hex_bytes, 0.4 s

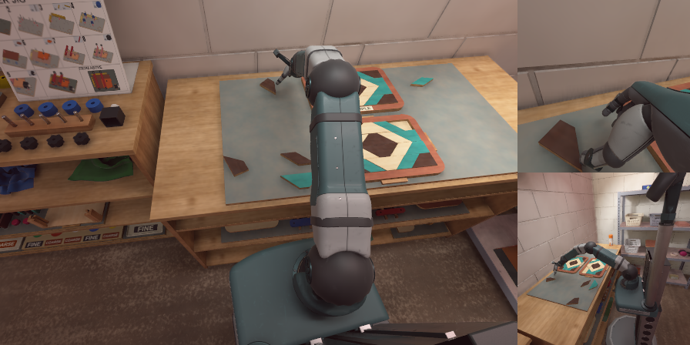R 105 626 872, -45 84 31, 59 2 81, 43, tips 15 8 124, 15 86 126, 6 44 74. Base. Head -13 57. Camera 712, 0 84 54, 100 0 0

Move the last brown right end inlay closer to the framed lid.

9D77AFAD381991F7F08D9800800800800800800800800800800800800800800
